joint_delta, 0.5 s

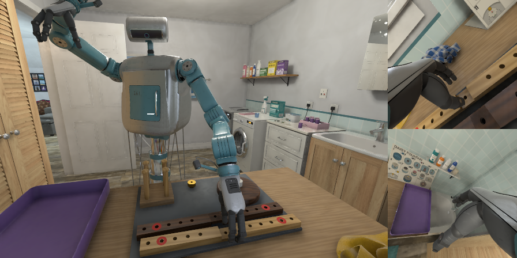R joints 123 20 -79 88 -96 99 -113, 469 -57 570, 0 0 -100, 100 0 0, 96, tips 15 -12 123, 21 106 124, 4 106 125. L joints 25 36 -2 61 21 -52 22, 517 545 53, 0 0 -100, -84 -54 0, 46, tips 14 -16 125, 24 -78 126, 6 -78 126. Torso joints 459. Base. Camera 914 590 431, -91 -34 -25, -35 94 0

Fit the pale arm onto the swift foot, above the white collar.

L499488497475492529499501t500500500i500500500m500500500 B500500500
